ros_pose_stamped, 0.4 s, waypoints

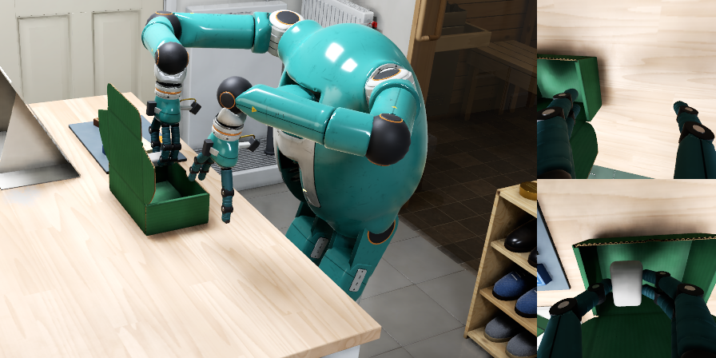R 465 -39 110, 10 1 -99, -1 100 1, 37, tips 0 -27 145, 12 28 146, -12 27 146. L 460 220 134, 10 -16 -98, 1 99 -16, 126, tips 0 75 145, 12 -74 147, -12 -74 146. Base. Camera 1115 1517 900, -47 -77 -44, -87 49 7
right_pose: {position: {x: 0.4655, y: -0.0395, z: 0.1102}, orientation: {x: -0.006, y: 0.999, z: 0.004, w: 0.050}}
right_gripper: {position: 0.0370}
right_thumb: {thumb_x: 0.0000, thumb_y: -0.0267, thumb_z: 0.1452}
right_index: {index_x: 0.0115, index_y: 0.0275, index_z: 0.1464}
right_middle: {middle_x: -0.0115, middle_y: 0.0272, middle_z: 0.1464}
left_pose: {position: {x: 0.4600, y: 0.2196, z: 0.1337}, orientation: {x: 0.003, y: 0.996, z: -0.081, w: 0.049}}
left_gripper: {position: 0.1261}
left_thumb: {thumb_x: 0.0000, thumb_y: 0.0752, thumb_z: 0.1454}
left_index: {index_x: 0.0115, index_y: -0.0738, index_z: 0.1466}
left_middle: {middle_x: -0.0115, middle_y: -0.0736, middle_z: 0.1465}
base: {forward: 0.0000, left: 0.0000, turn_left: 0.000}

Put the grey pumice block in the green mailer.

right_pose: {position: {x: 0.4655, y: -0.0395, z: 0.0802}, orientation: {x: -0.005, y: 0.999, z: 0.005, w: 0.050}}
right_gripper: {position: 0.0233}
right_thumb: {thumb_x: 0.0000, thumb_y: -0.0140, thumb_z: 0.1418}
right_index: {index_x: 0.0115, index_y: 0.0181, index_z: 0.1437}
right_middle: {middle_x: -0.0115, middle_y: 0.0177, middle_z: 0.1437}
left_pose: {position: {x: 0.4600, y: 0.2200, z: 0.1336}, orientation: {x: 0.002, y: 0.996, z: -0.078, w: 0.051}}
left_thumb: {thumb_x: 0.0000, thumb_y: 0.0749, thumb_z: 0.1451}
left_index: {index_x: 0.0115, index_y: -0.0741, index_z: 0.1465}
left_middle: {middle_x: -0.0115, middle_y: -0.0740, middle_z: 0.1463}
base: {forward: -0.0001, left: 0.0002, turn_left: 0.000}
